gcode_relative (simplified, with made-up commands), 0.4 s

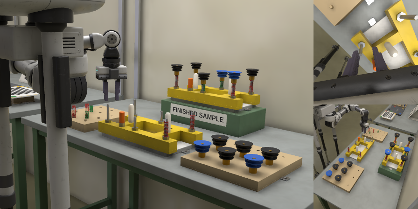R 561 173 117, 0 0 -100, 92 -40 0, 32. Base. Camera -397 -976 407, 71 67 -21, 69 -72 2

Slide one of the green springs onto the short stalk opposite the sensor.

G91 G1 X4.7 Y91.6 Z-8.7 A-0.3 B0.0 C-0.1 S31.7
